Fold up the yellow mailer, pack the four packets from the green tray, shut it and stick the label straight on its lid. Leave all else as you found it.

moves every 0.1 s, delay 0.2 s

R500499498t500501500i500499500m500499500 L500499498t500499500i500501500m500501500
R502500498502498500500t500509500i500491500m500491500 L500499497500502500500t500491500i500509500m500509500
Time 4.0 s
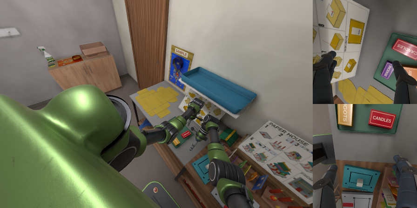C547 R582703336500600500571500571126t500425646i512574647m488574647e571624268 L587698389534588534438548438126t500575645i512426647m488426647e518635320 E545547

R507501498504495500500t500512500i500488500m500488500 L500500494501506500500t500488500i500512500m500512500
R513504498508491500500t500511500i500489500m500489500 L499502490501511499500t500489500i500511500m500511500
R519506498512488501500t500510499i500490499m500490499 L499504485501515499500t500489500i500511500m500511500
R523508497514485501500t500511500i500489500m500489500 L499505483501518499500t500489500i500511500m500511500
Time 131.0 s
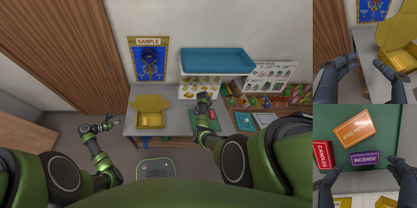C558 R610719371500600500400500498104t500439646i512560647m488560647e569646289 L422692340529550582594500467036t500527645i512474646m488474647e447656237 E494557

R500499499
hold
L499500499
hold
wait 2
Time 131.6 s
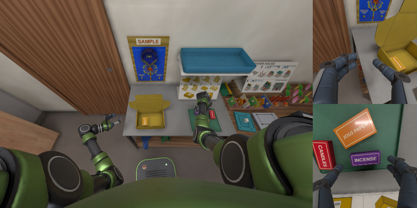C558 R610719371500600500400500498104t500439646i512560647m488560647e569646289 L422692340529550582594500466036t500527645i512474646m488474647e447656237 E494557

R499506499500501500500
R499514500
R500522500500501500500
R500525500
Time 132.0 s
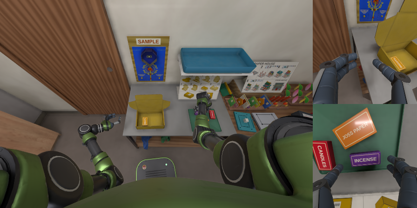C558 R610722371500600500400500499104t500439646i512560647m488560647e569645290 L422692340529550582594500467036t500527645i512474646m488474647e447656237 E494557

R500522499
R500515499
R500507499
hold
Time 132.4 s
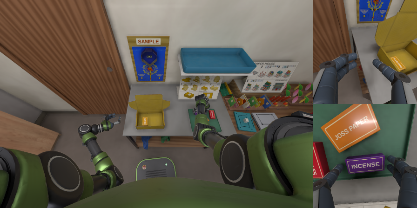C558 R610729371500600500400500499104t500439646i512560647m488560647e570644292 L422692340529550582594500467036t500527645i512474646m488474647e447656237 E494557

hold
Rt500504500i500496500m500497500
Ri500495500m500496500
Rt500504500m500496500
Rt500504500i500495500m500496500
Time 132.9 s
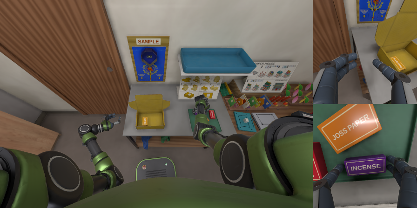C558 R610730371500600500400500499099t500442646i512557647m488558647e570644293 L422692340529550582594500467036t500527645i512474646m488474647e447656237 E494557

Rt500504500i500495500m500496500
Rt500504500i500495500m500496500
Rt500504500i500495500m500495500
Rt500505500i500495500m500495500
Rt500499500i500500501m500495500
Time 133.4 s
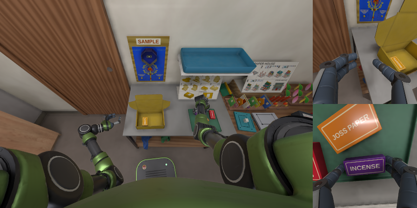C558 R610730371500600500400500499088t500447646i512551647m488552647e570644293 L422692340529550582594500467036t500527645i512474646m488474647e447656237 E494557

Rt500502500i500498500m500499500
Rt500506500i500495500m500497500
Rt500511500i500493500m500495500
Ri500493500m500494500
R500495499t500511500i500491500m500492500
R500489499
R499480499
R499475498
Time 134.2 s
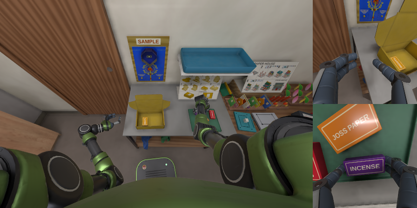C558 R610728371500600500400500499085t500449645i512550647m488551646e570644292 L422692340529550582594500466036t500527645i512474646m488474647e447656237 E494557

R500475499
R500481499
R500489499
hold
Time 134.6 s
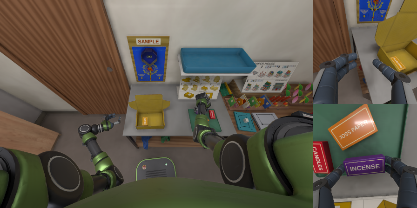C558 R610721371500600500400500499085t500449645i512550647m488551646e569646290 L422692340529550582594500466036t500527645i512474646m488474647e447656237 E494557

hold
hold
hold
hold
R499499499
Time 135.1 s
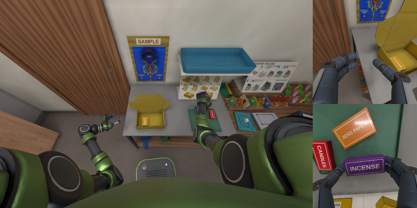C558 R610719371500600500400500499085t500449645i512550647m488551646e569646289 L422692340529550582594500467036t500527645i512474646m488474647e447656237 E494557

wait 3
R491493497
R480485494
R466476491
R455471488
R447473487500500501500
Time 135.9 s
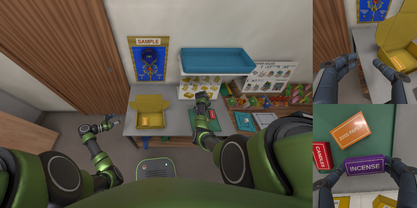C558 R604715369500600500400500499085t500449645i512550647m488551646e566648285 L422692340529550582594500467036t500527645i512474646m488474647e447656237 E494557

R442479485500500503500
R440487485499499504500
R439492485499499504500
R438494485499499504500
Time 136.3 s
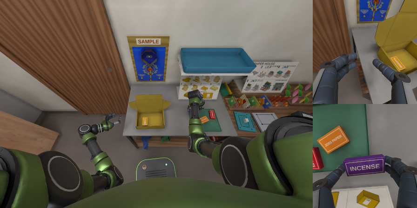C558 R584707365498600500400498499085t500449645i512550647m488551646e560651278 L422692340529550582594500467036t500527645i512474646m488474647e447656237 E494557

R437495484500500505500
R437495484500500505500
R437495484500500505500
R437495485500499505500 L500499499
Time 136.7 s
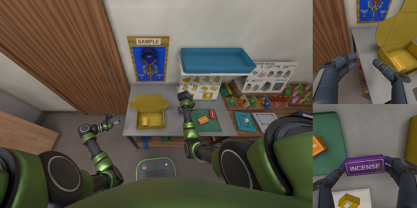C558 R561705359493600500400493498085t500449645i512550647m488551646e555653273 L422692340529550582594500467036t500527645i512474646m488474647e447656237 E494557

R438496485500499505500
R438497485501499505500
R438499486501499505500
R437500486502499506500
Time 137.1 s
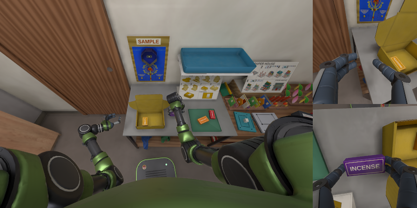C558 R538704354488599501401488497085t500449645i512550647m488551646e551653270 L422692340529550582594500467036t500527645i512474646m488474647e447656237 E494557

R437501487503500506500
R437502487504500506500
R437502487504499506500
R438503488505499506500
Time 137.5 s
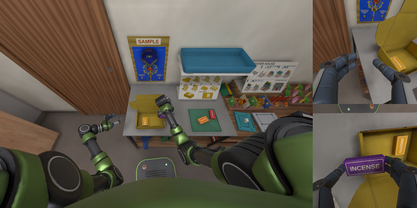C558 R515704349482598504402482496085t500449645i512550647m488551646e547653269 L422692340529550582594500467036t500527645i512474646m488474647e447656237 E494557

R438503488505499506500
R440504488504500505500
R443506489503500503500
R457513492500500497500
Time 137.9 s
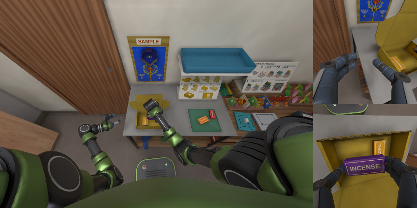C558 R492706345476597510403476494085t500449645i512550647m488551646e541652270 L422692340529550582594500467036t500527645i512474646m488474647e447656237 E494557

R472521495497500491500
R486528498493501486500
R494531500492501483500
R498529500493501485500
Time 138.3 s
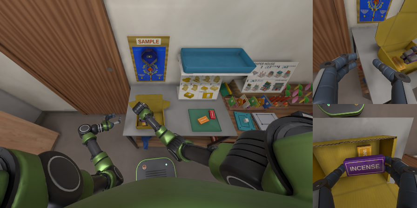C558 R479714343487599506401488495085t500449645i512550647m488551646e531648276 L422692340529550582594500467036t500527645i512474646m488474647e448656237 E494557

R500525500495500490500
R501518498498500495500
R502512498499500498500t500507500i500493500m500494500
Rt500502500i500498500m500498500
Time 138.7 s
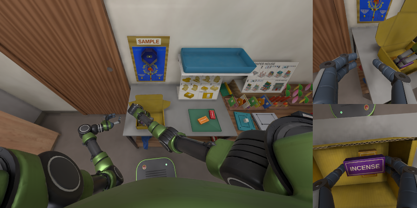C558 R479723342500600500400500496085t500449645i512550647m488551646e521641284 L422692340529550582594499467036t500527645i512474646m488474647e448656237 E494557

R501502499t500499500i500501500m500501500
Rt500498500i500502500m500502500
Rt500497500i500503500m500503500
Rt500496500i500504500m500504500
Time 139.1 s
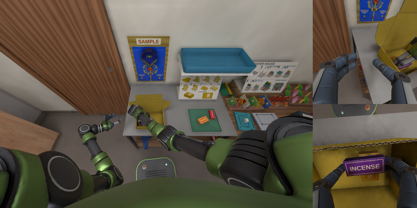C558 R479724342500600500400500496089t500446645i512552646m488553646e520640285 L422692340529550582594500467036t500527645i512474646m488474647e448656237 E494557

Rt500495500i500505500m500505500
Rm500503500
Rt500498500
hold
hold
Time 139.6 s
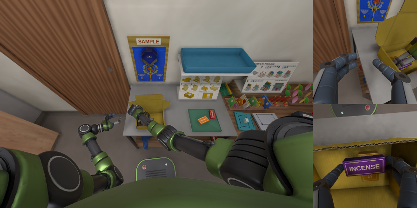C558 R479724342500600500400500496098t500442645i512557647m488557646e520640285 L422692340529550582594500467036t500527645i512474646m488474647e448656237 E494557

hold
hold
hold
R502499500 L502499499
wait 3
R501491499
R501482499501500501500
R501473499503500505500
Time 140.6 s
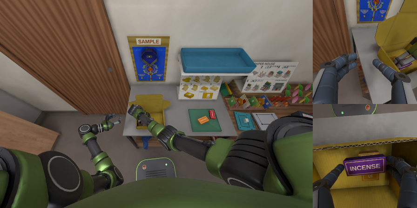C558 R479724343500600500400500496098t500442645i512557647m488557646e521640285 L422692340529550582594500467036t500527645i512474646m488474647e448656237 E494557

R503470498505499510500
R504469498507499516500
R506471497508499518500t500505500i500496500m500495500
R515476499507501516500t500513500i500488500m500488500
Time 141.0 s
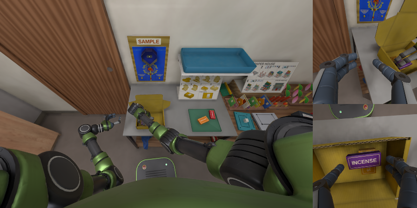C558 R480714343489599505401490495098t500442645i512557647m488557646e529646278 L422692340529550582594499466036t500527645i512474646m488474647e448656237 E494557

R527482501506504512500t500513500i500488500m500488500
R542489505504507507500t500502500i500499500m500499500
R554494507502510503500t500505500i500497500m500496500
R561497508501512501500i500496500m500496500
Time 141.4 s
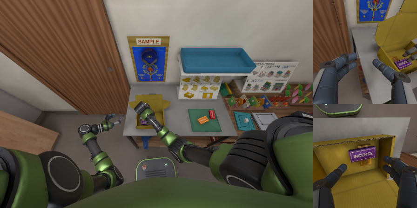C558 R485707343474596513403474497077t500453645i512547647m488547646e540652269 L422692340529550582594500466036t500527645i512474646m488474647e448656237 E494557

R563498507500513500500t500504500i500497500m500497500
R564499507500513500500t500507500i500494500m500495500
R564499507500513500500t500501500i500499500m500499500
R564499506500513499500t500505500i500496500m500496500
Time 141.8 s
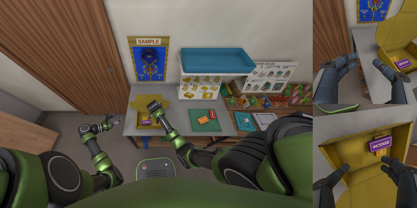C558 R509705347474595518405472512071t500456645i512545647m488544646e549654264 L422692340529550582594500466036t500527645i512474646m488474647e447656237 E494557

R563500505500514499500t500498500i500499500m500499500
R563501503500515499500
R563501503500516499500m500501500
R563502501500517499500
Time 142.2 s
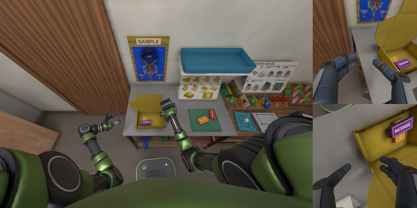C558 R530706349477595521408472526067t500458645i512542647m488542646e554655260 L422692340529550582594500466036t500527645i512474646m488474647e447656237 E494557

R563503500500518499500
R563504499501518500500
R563504499501518500500
R563504498500519499500
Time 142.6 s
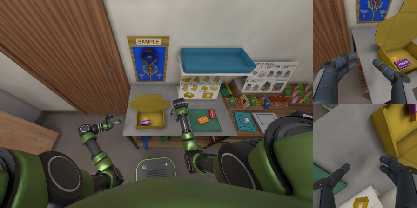C558 R553706350483595525415473546069t500457645i512542647m488542646e557655258 L422692340529550582594500466036t500527645i512474646m488474647e447656237 E494557

R563504498500519499500
R563504499499519499500
R562504499499518499500
R558505500497517499500
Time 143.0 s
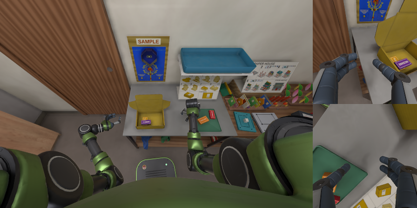C558 R579708350489595529430472566069t500456645i512542647m488542646e559655260 L422692340529550582594500466036t500527645i512474646m488474647e447656237 E494557

R554508500495517499500
R548510500491516498500
R544512500488514498500
R539514501485513499500
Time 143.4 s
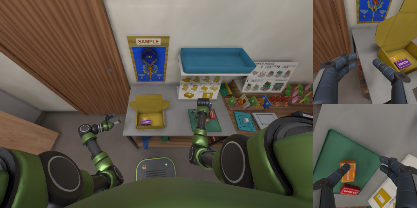C558 R597711351495596526444476579069t500456645i512542647m488542646e564653269 L422692340529550582594500466036t500527645i512474646m488474647e447656237 E494557

R535516502483512499500
R528513501485510499500 L500499499
R521509500489507499500
R511505499494504500500
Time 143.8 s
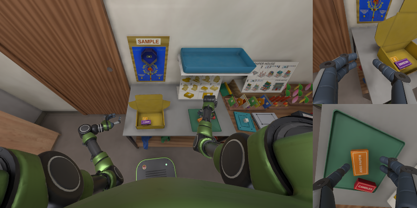C558 R611717351499600508457493590069t500456645i512542647m488542646e572647285 L422692340529550582594500466036t500527645i512474646m488474647e447656237 E494557

hold
hold
hold
hold
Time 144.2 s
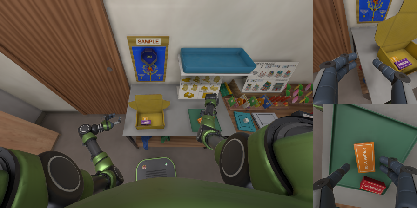C558 R615719351500600500462500592069t500456645i512542647m488542646e575645289 L422692340529550582594500467036t500527645i512474646m488474647e447656237 E494557

hold
hold
hold
R499500499 L499500499
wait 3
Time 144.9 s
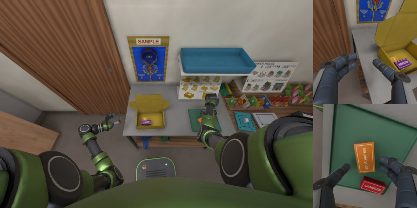C558 R615719351500600500462500592069t500456645i512542647m488542646e575645289 L422692340529550582594500466036t500527645i512474646m488474647e447656237 E494557

R500506500
R500514500
R500521500
R500524500
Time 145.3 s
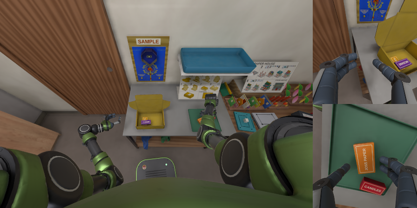C558 R615721351500600500462500592069t500456645i512542647m488542646e575644290 L422692340529550582594500466036t500527645i512474646m488474647e447656237 E494557

R499522499
R500516499
R500508499
hold
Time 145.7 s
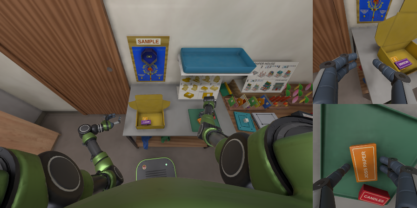C558 R615729351500600500462500592069t500456645i512542647m488542646e576642293 L422692340529550582594500467036t500527645i512474646m488474647e447656237 E494557

hold
Rt500505500i500496500m500496500
Ri500495500m500495500
Rt500505500i500495500m500495500
Rt500505500i500495500m500495500
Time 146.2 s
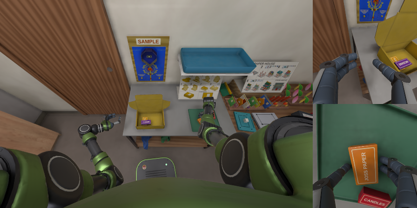C558 R615730351500600500462500592062t500460645i512539647m488539646e577642293 L422692340529550582594500467036t500527645i512474646m488474647e447656237 E494557

Rt500505500i500495500m500495500
Rt500505500i500495500m500495500
Rt500505500i500495500m500495500
Rt500501500i500499500m500499500
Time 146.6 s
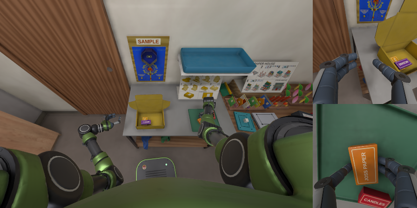C558 R615730351500600500462500592053t500465645i512535647m488535647e577642293 L422692340529550582594500466036t500527645i512474646m488474647e447656237 E494557

Rt500503500i500498500m500498500
Rt500507499i500495499m500495499
R499498499t500509498i500493499m500493499
R499495499
R499489499t500509498i500492499m500492499
R500481499
R500474499
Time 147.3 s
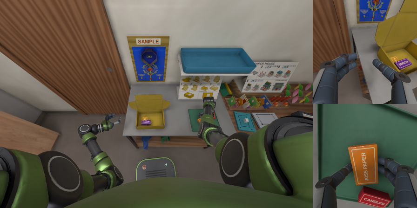C558 R615728351500600500462500592050t500467645i512534647m488534647e576643292 L422692340529550582594500467036t500527645i512474646m488474647e447656237 E494557

R500475499
R500481499
R500489499
hold
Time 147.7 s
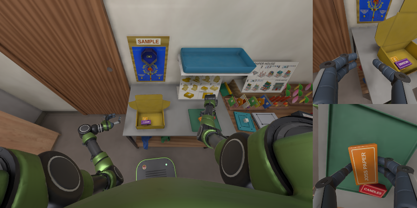C558 R615721351500600500462499592050t500467645i512534647m488534647e575644290 L422692340529550582594500467036t500527645i512474646m488474647e447656237 E494557

hold
hold
R493495499503498500500
R486490498507495500500
R476483497512492500500
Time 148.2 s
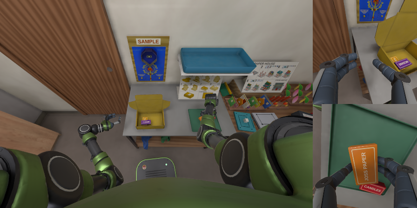C558 R615719351500600501462499592050t500467645i512534647m488534647e574645289 L422692340529550582594500466036t500527645i512474646m488474647e447656237 E494557

R469479496516490500500
R462477496517488500500
R458479496516486500500
R452482497513484500500
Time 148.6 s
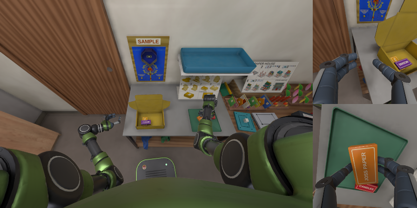C558 R604713351499598518451483586050t500467645i512534647m488534647e567652274 L422692340529550582594500467036t500527645i512474646m488474647e447656237 E494557

R448486498510483499500
R442490499507483499500
R438493499505482499500
R436495499504481499500
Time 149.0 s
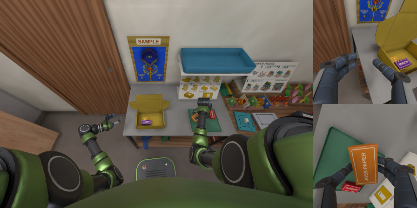C558 R589707351495595530436474573050t500467645i512534647m488534647e560655261 L422692340529550582594500467036t500527645i512474646m488474647e447656237 E494557

R435495499504481498500
R435495499504481498500
R435495499503481498500 L500499499
R435496499502480498500
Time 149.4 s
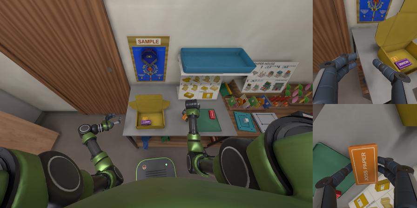C558 R562705351490594534419472552050t500467645i512534647m488534647e557656255 L422692340529550582594500467036t500527645i512474646m488474647e447656237 E494557

R435496500502480498500
R435497503501481498500
R435499505499481497500
R436501507496481496500
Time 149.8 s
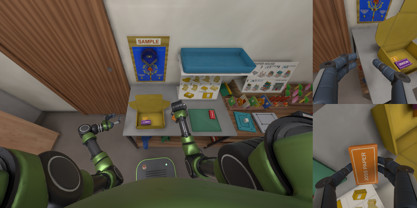C558 R541704350485593533409474533050t500467645i512534647m488534647e555656255 L422692340529550582594500467036t500527645i512474646m488474647e447656237 E494557

R436502509494481496500
R436504511492481495500
R439506512491481495500
R451515510490485493500
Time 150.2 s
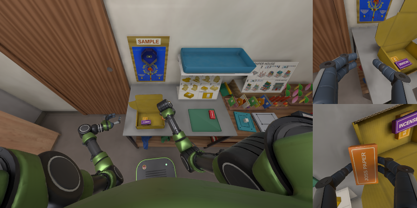C558 R517705353484596525403480511050t500467645i512534647m488534647e548654267 L422692340529550582594500467036t500527645i512474646m488474647e447656237 E494557

R465527508490490492500
R482539504490495491500
R493546502490498491500
R499544500492500492500
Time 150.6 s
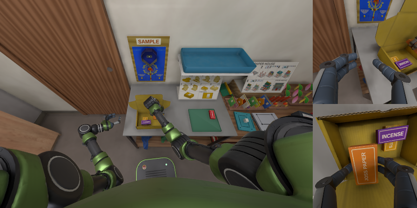C558 R501712356490599510401491496050t500467645i512534647m488534647e536648280 L422692340529550582594500467036t500527645i512474646m488474647e448656237 E494557

R501537499495500494500
R501525499
R502515499499500499500t500506499i500494499m500494499
R501506499t500502500i500498500m500498500
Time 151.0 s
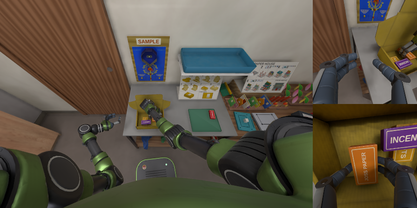C558 R500729356500600500400500496050t500467645i512534647m488534647e529641289 L422692340529550582594500467036t500527645i512474646m488474647e448656237 E494557

Rt500499500i500501500m500501500
Rt500498500i500502500m500502500
Rt500497500i500504500m500504500
R501500499t500496500i500505500m500505500
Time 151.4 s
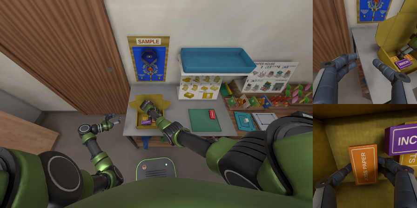C558 R500730356500600500400500496055t500464645i512536647m488536647e528640291 L422692340529550582594500467036t500527645i512474646m488474647e448656237 E494557

Rt500496500m500504500
Rm500502500
Rt500498500
Ri500502500
hold
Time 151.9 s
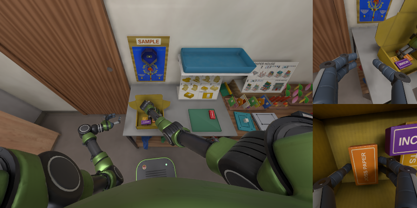C558 R500730356500600500400500496063t500460645i512540647m488539647e528640291 L422692340529550582594500467036t500527645i512474646m488474647e448656237 E494557

Ri500502500
hold
Ri500501500
Ri500499500
Ri500499500
hold
Rm500501500
R502499499
L502499499
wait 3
